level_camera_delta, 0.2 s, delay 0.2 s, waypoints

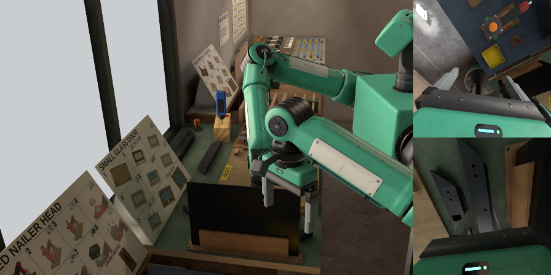R 127 787 1109, 0 100 0, -25 0 -97, 54. L 138 513 751, 1 100 0, -56 0 83, 110. Base. Camera 821, -2 41 91, 100 6 0

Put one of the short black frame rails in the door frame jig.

R500525500501500501500 L500500500
